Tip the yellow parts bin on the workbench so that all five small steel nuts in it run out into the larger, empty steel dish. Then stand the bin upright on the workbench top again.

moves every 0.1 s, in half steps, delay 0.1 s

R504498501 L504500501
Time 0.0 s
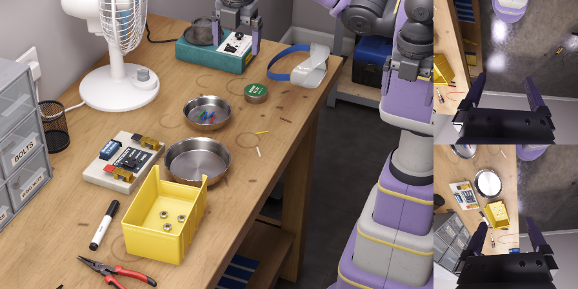C539 R512676537500600500591500458068e529650587 L589686510500600500591500458068e642649496

hold
R503500497500498503500
R501502490499496504500 L503498503
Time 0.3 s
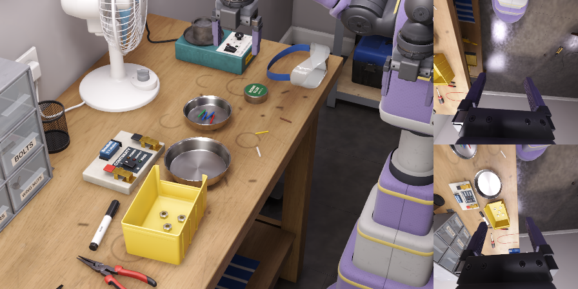C539 R512676537500600500591500458068e529650587 L589687510500600500591500458068e642649496

R500502482499494507500e497504482
R499504473498490509500e493510474
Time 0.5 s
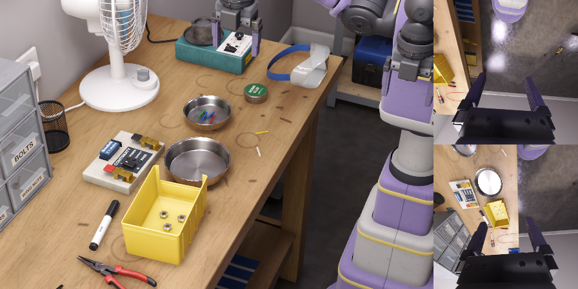C539 R512677535498600500592502460068e529650585 L589686510500600500591500458068e642649496

R497508466497488510500e493512468
R496512458497486510500e494512464
